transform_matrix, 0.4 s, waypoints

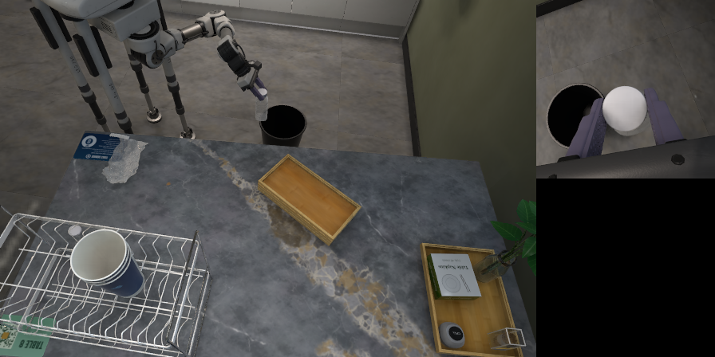R 673 187 684, 56 24 -79, 39 -92 -1, 40. Base. Camera 1309 -679 1704, -30 45 -84, 80 60 4
matrix: 0.731 0.387 0.561 0.673 0.303 -0.922 0.241 0.187 0.611 -0.006 -0.792 0.684; gripper: 0.040
base: 0.000 0.000 0.000

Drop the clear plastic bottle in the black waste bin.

matrix: 0.635 0.601 0.486 0.606 0.472 -0.799 0.372 0.334 0.612 -0.007 -0.791 0.642; gripper: 0.037
